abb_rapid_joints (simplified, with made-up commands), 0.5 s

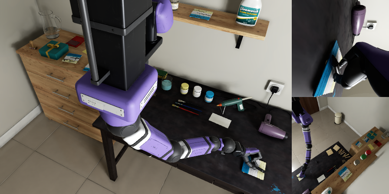R joints 40 28 52 23 -23 -58, 435 -534 19, -26 -71 -65, 94 -34 0, 1, tips 14 28 122, 17 54 120, 7 34 77, -8 30 70, -17 31 62. Torso joints 272. Base. Camera -421 -282 1143, 65 31 -69, 44 -90 1
MoveAbsJ [40.2,28.3,52.1,22.9,-22.6,-58.4], v10, fine, tool0;
g_MoveTo 1.2;
Set_thumb [13.8,27.5,121.6];
Set_index [17.0,53.8,120.4];
Set_middle [7.0,33.6,77.2];
Set_ring [-8.4,29.5,69.6];
Set_little [-17.2,30.9,61.9];
Set_torso [271.6];
Set_base [0.0,0.0,0.0];

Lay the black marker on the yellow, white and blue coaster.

MoveAbsJ [40.3,28.2,52.1,22.8,-22.7,-58.4], v10, fine, tool0;
g_MoveTo 6.2;
Set_thumb [13.6,23.3,121.8];
Set_index [16.0,57.5,121.5];
Set_middle [7.0,33.6,77.0];
Set_ring [-8.6,30.0,69.0];
Set_little [-17.1,30.8,62.8];
